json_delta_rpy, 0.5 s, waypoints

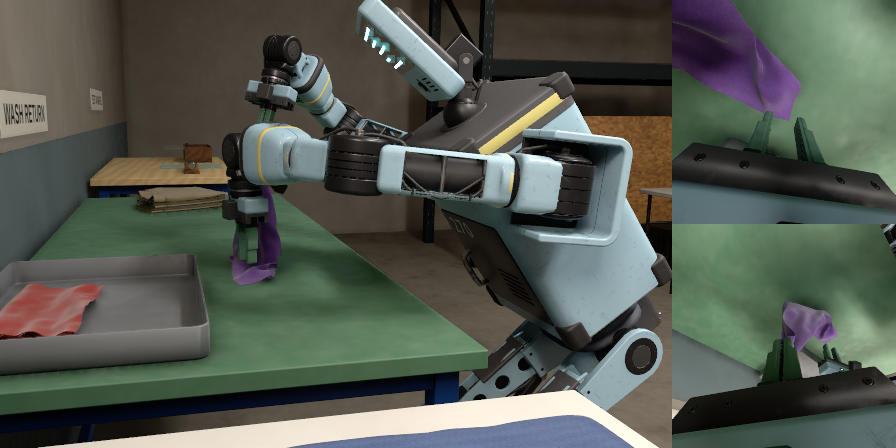R 497 -360 284, 26 13 -96, -80 58 -15, 2. L 561 -79 57, -1 -1 -100, -29 96 -1, 31. Base. Camera 681 1213 339, -22 -96 -17, -97 23 1

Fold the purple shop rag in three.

{"right": {"position": {"x": -0.1, "y": -0.2, "z": 0.1}}, "left": {"position": {"x": 1.3, "y": 0.9, "z": -34.8}, "rotation": {"roll": 0.0, "pitch": 0.0, "yaw": -0.5}}}
